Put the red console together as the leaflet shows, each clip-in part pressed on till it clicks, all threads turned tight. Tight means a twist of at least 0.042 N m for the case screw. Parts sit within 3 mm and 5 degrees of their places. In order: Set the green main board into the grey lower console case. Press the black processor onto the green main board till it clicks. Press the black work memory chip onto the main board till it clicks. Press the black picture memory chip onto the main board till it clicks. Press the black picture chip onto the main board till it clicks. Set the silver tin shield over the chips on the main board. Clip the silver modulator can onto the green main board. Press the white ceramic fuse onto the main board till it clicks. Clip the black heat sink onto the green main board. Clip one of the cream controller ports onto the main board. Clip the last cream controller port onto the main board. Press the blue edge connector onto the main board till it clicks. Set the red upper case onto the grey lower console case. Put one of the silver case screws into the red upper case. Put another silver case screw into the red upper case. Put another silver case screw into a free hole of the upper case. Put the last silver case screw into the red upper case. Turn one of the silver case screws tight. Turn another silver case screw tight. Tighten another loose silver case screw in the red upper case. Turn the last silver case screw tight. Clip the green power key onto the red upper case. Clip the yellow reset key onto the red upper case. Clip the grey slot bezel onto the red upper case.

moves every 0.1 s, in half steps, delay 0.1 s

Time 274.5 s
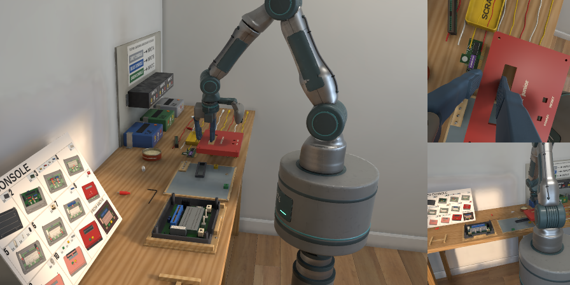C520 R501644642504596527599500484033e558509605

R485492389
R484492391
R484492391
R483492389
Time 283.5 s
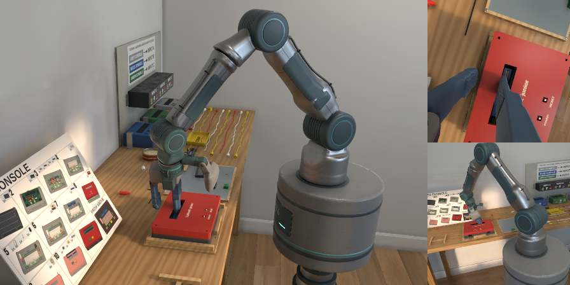C520 R477655526505597525599499484041e535525539

R504484500
R502476501
R502470501
R503470503
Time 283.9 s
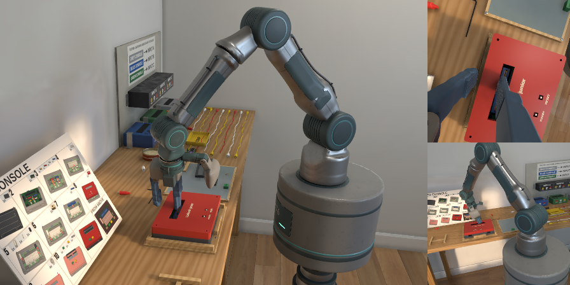C520 R477651526505597525599499484041e537523540

R502480501
hold
hold
hold
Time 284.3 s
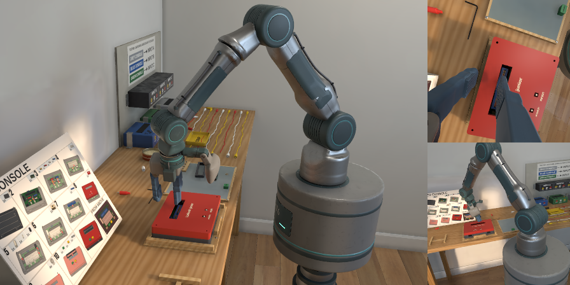C520 R477649526505597525599499484041e538522541

R501488503
R502478505501500498500
R504472520506504496500
R505474537511508494500
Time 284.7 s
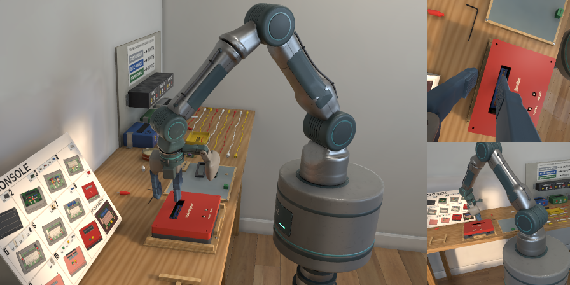C520 R477645527507596527598498483041e539521541

R506486562518512491500
R508498583525514485500
R508506592527516484500
R508506592527518484500
